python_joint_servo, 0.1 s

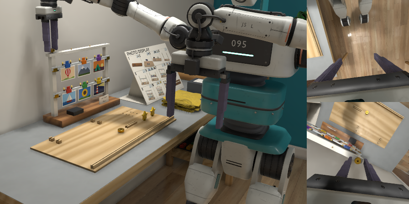R joints 12 111 -13 48 -74 103 -154, 238 -754 334, 0 -1 -100, 95 32 0, 48. L joints 103 11 -86 85 103 -97 76, 440 -5 262, 0 0 -100, 0 100 0, 128. Torso joints 342. Base. Camera 1202 332 574, -81 -49 -31, -53 85 3
right.servo_j([0.212, 1.945, -0.235, 0.837, -1.299, 1.796, -2.687])
right.gripper.move(0.048)
left.servo_j([1.802, 0.185, -1.502, 1.490, 1.790, -1.698, 1.328])
left.gripper.move(0.128)
torso.move(0.342)
base.move(0.000, 0.000, 0.000)

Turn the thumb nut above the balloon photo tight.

right.servo_j([0.223, 1.941, -0.244, 0.845, -1.302, 1.792, -2.683])
